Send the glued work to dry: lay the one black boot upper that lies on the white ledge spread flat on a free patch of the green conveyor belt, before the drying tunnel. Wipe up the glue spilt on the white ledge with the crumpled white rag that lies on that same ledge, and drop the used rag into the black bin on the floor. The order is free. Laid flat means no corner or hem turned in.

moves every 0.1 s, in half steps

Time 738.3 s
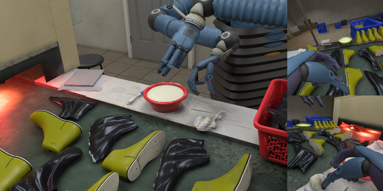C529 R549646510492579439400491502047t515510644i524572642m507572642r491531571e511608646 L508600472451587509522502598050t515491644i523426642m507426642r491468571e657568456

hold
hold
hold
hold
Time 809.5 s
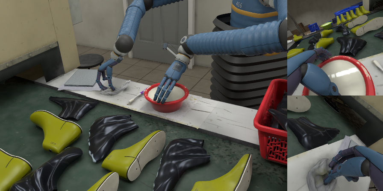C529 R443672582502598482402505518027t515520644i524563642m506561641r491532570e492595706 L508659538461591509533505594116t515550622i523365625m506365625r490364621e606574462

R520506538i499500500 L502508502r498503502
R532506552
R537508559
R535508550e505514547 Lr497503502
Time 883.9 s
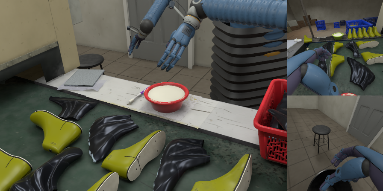C529 R463678720451587489496510599061t515503643i524579642m507580643r491531571e542600807 L509610516443581513519498598116t515550622i523365625m506365625r489365620e640566456

R497446402500482498500t500504500i500495500m500494500
R497448400502482500500t500504500
R496446400502480500500
R496444400500480500500t500503500i500497499m500498499r500500499
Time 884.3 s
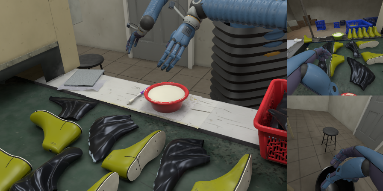C529 R462667698454587484482509598051t515508644i524574642m506574642r491531571e530601797 L509610516443581513519498598116t515550622i523365625m506365625r489365620e640566456

R495444402500482500500t500501500i500499500m500500499r500500499
R495446402500482498500r500501500e437476435
R493450402500480498500m500501500r500500501e434458431 L502496502
R492450399500480500500e435448427
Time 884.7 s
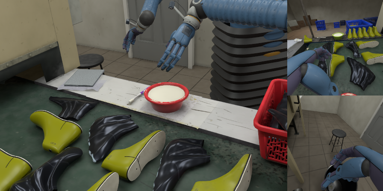C529 R461656677457588478469508595049t515509644i524573642m506574642r491532570e518596784 L509610516443581513519498598116t515550622i523365625m506365625r489365620e640566456

R490456397500480500500e439452424
R484458396500480502500e445464423
R478468397500478502500
R476476397500478502500
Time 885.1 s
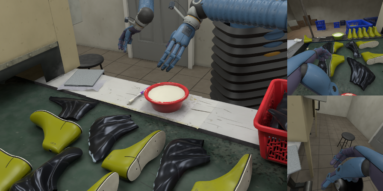C529 R458649654460588473455507589049t515509644i524573642m506574642r491531571e506588767 L509610516443581513519498598116t515550622i523365625m506365625r489365620e640566456

R472480396500478502500
R468484398499478504500
R464490397499478504500
R459498398499478504500
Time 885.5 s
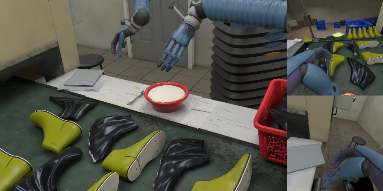C529 R451646631464587467441506581049t515509644i524573642m506574642r491531571e498587750 L509610516443581513519498598116t515550622i523365625m506365625r489365620e639566456

R457504400499478506500
R454508404499478506500
R452512403499478506500
R450514403497478508500
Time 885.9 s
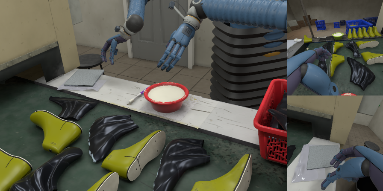C529 R441648609467586462429504570049t515509644i524573642m506574642r491531571e494588733 L509610516443581513519498598116t515550622i523365625m506365625r489365620e639566456

R450514403497476508500
R452514405499476506500
R452514405499478506500
R450516403497480506500
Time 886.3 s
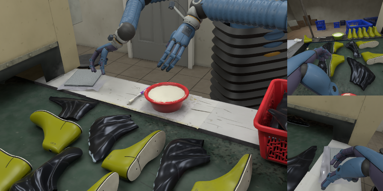C529 R431652587471585456418501557049t515509644i524573642m506574642r491531571e492590717 L509610516443581513519498598116t515550622i523365625m506365625r489365620e639566456

R450516405497478508500
R453518412497480508500
R462524431497486506500
R473530451499490504500
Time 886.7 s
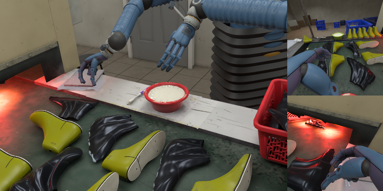C529 R422656567474583451411499545049t515509644i524573642m506574642r491531571e492592700 L509610516443581513519498598116t515550622i523365625m506365625r489365620e639566456

R483536469500494502500
R487540480
R490544486498500502500
R492544489
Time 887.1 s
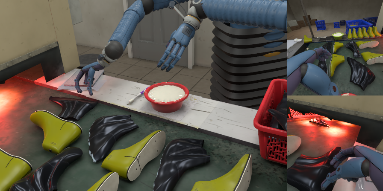C529 R418665561475583450409498542049t515509644i524573642m506574642r491531571e493597693 L509610516443581513519498598116t515550622i523365625m506365625r489365620e639566456

R494546489
R492540489
R490524484
R488508484
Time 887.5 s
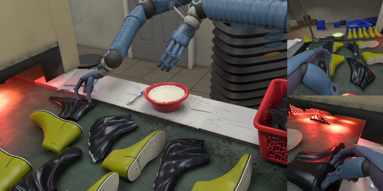C529 R416674558475583450409498542050t515509644i524573642m506574642r491531571e495602687 L509610516443581513519498598116t515550622i523365625m506365625r489365620e639566456

R487500482
R485498479i500501500
R485498479
R487496482
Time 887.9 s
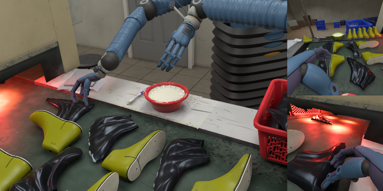C529 R413674554475583450409498542050t515509644i524574642m506574642r491531571e496603681 L509610516442581513519498598116t515550622i523365625m506365625r489365620e639566456

R492496489t499499500
hold
hold
hold
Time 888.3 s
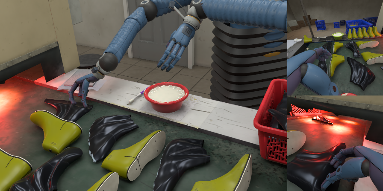C529 R412674552475583450409498542051t514508644i524574642m506574642r491531571e497603679 L509610516442581513519498598116t515550622i523365625m506365625r489365620e639566456

hold
Rt500501500
hold
hold
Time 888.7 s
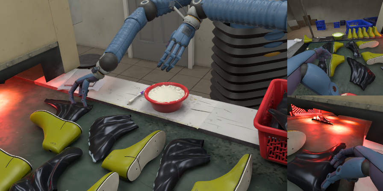C529 R412674552475583450409498542051t514508644i524574642m506574642r491531571e497603679 L509610516442581513519498598116t515550622i523365625m506365625r489365620e639566456

hold
hold
hold
hold
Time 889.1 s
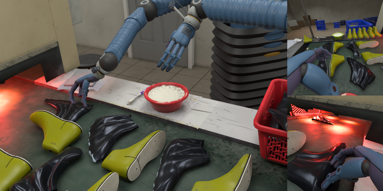C529 R412674552475583450409498542050t515509644i524574642m506574642r491531571e497603679 L509610516442581513519498598116t515550622i523365625m506365625r489365620e639566456

Rt501500500
hold
hold
hold
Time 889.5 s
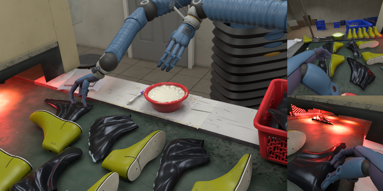C529 R412674552475583450409498542051t515508644i524574642m506574642r491531571e497603679 L509610516442581513519498598116t515550622i523365625m506365625r489365620e639566456

hold
hold
Rt500501500
Ri501500499
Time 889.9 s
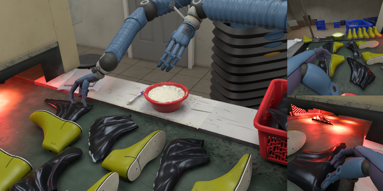C529 R412674552475583450409498542051t515509644i524574642m506574642r491531571e497603679 L509610516442581513519498598116t515550622i523365625m506365625r489365620e639566456

hold
hold
hold
Ri499500501
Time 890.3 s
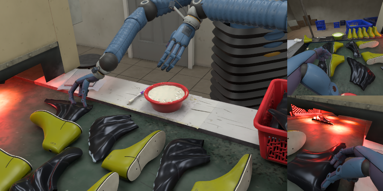C529 R412674552475583450409498542050t515509644i525574641m506574642r491531571e497603679 L509610516442581513519498598116t515550622i523365625m506365625r489365620e639566456

hold
hold
hold
hold
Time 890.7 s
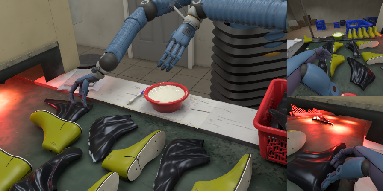C529 R412674552475583450409498542050t515509644i524574642m506574642r491531571e497603679 L509610516442581513519498598116t515550622i523365625m506365625r489365620e639566456

hold
hold
hold
hold
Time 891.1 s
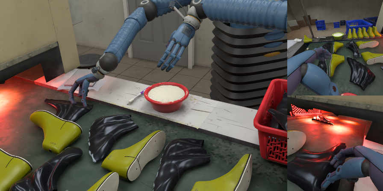C529 R412674552475583450409498542050t515509644i524574642m506574642r491531571e497603679 L509610516442581513519498598116t515550622i523365625m506365625r489365620e639566456

hold
hold
Rt500499500
Rt500499500
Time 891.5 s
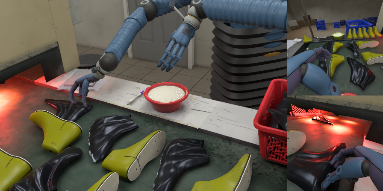C529 R412674552475583450409498542050t515509644i524574642m506574642r491531571e497603679 L509610516442581513519498598116t515550622i523365625m506365625r489365620e639566456

Rt500499500
Rt500501500
Rt500501500
hold
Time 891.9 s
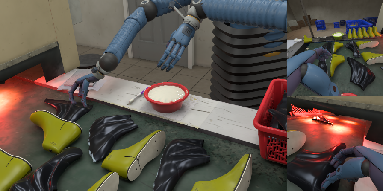C529 R412674552475583450409498542050t515508644i524574642m506574642r491531571e497603679 L509610516442581513519498598116t515550622i523365625m506365625r489365620e639566456

hold
R501478504
R503460507
R506448511500498500500
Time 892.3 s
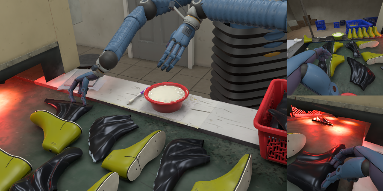C529 R412672552475583450409498542050t515509644i524574642m506574642r491531571e496601680 L509610516443581513519498598116t515550622i523365625m506365625r489365620e639566456

R510446516
R510438524500498502500
R515434531498496502500
R519426544496494501500
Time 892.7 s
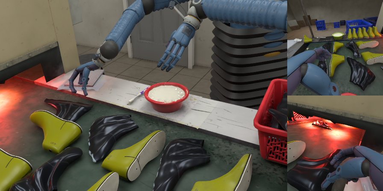C529 R414659557475582449409497541050t515509644i524574642m506574642r491531571e493594689 L509610516442581513519498598116t515550622i523365625m506365625r489365620e639566456

R524420552496492501500
R527418557495490503500
R527418557495490503500
R526422555498490502500
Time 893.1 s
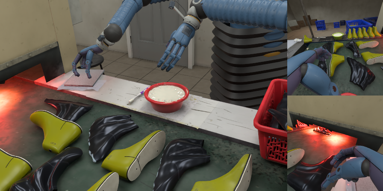C529 R419644566476580445407496536050t515509644i524574642m506574642r491531571e491586706 L509610516442581513519498598116t515550622i523365625m506365625r489365620e639566456

R524426550498492502500
R520442542498492502500
R513458530
R507476517498498500500
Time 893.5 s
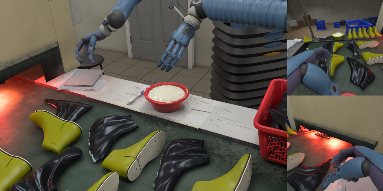C529 R423630576478579443405495530050t515509644i524574642m506574642r491531571e491580719 L509610516442581513519498598116t515550622i523365625m506365625r489365620e639566456

hold
hold
hold
hold
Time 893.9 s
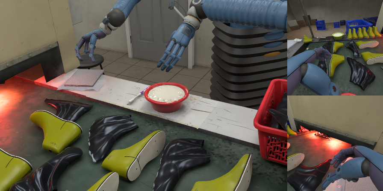C529 R424629577478579442405496530050t515509644i524574642m506574642r491531571e491580720 L509610516443581513519498598116t515550622i523365625m506365625r489365620e639566456

hold
hold
R501496504
hold
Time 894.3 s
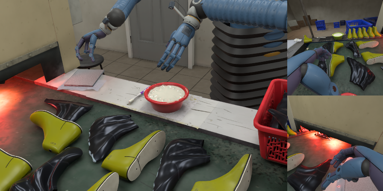C529 R424629577478579442405496530050t515509644i524574642m506574642r491531571e491580720 L509610516442581513519498598116t515550622i523365625m506365625r489365620e639566456

hold
hold
hold
hold
